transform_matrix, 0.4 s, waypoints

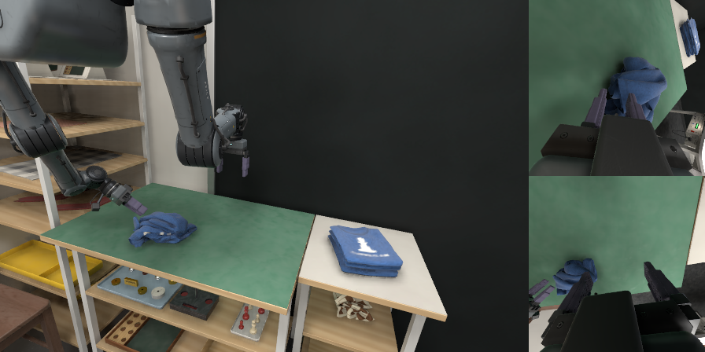R 538 -139 254, 0 0 -100, 0 -100 0, 94. L 422 194 68, 30 -68 -66, -46 -71 53, 37. Base. Camera -333 -520 571, 91 26 -33, 30 -95 7
right matrix: 1.000 0.000 0.000 0.538 0.000 -1.000 -0.001 -0.139 0.000 0.001 -1.000 0.254; gripper: 0.094
left matrix: 0.835 -0.459 0.304 0.422 -0.144 -0.715 -0.684 0.194 0.531 0.527 -0.663 0.068; gripper: 0.037
base: 0.000 0.000 0.000

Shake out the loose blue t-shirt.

right matrix: 1.000 0.000 0.000 0.538 0.000 -1.000 0.000 -0.139 0.000 0.000 -1.000 0.254
left matrix: 0.889 -0.257 0.379 0.425 0.096 -0.704 -0.703 0.193 0.448 0.662 -0.601 0.063; gripper: 0.033
